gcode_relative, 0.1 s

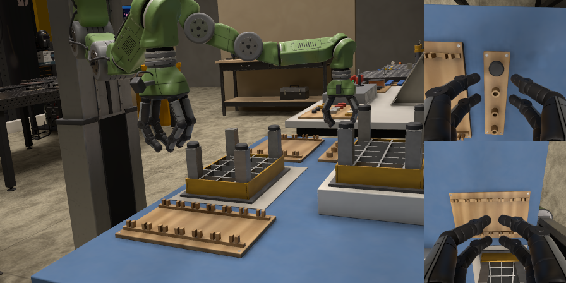R 425 -420 196, 0 0 -100, -100 0 0, 10, tips 18 -13 146, 18 13 147, -18 13 146, -18 -13 146. L 584 408 82, -2 -1 -100, 100 0 -2, 46, tips 18 31 147, 18 -31 146, -18 -30 147, -18 30 147. Base. Camera 917 -1166 385, -46 86 -21, 89 45 -7

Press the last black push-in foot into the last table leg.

T1 G91 G1 X0.0 Y0.0 Z0.0 A0.0 B0.0 C0.0 S9.8
T2 G91 G1 X0.2 Y0.2 Z-13.6 A0.0 B0.0 C0.0 S44.9
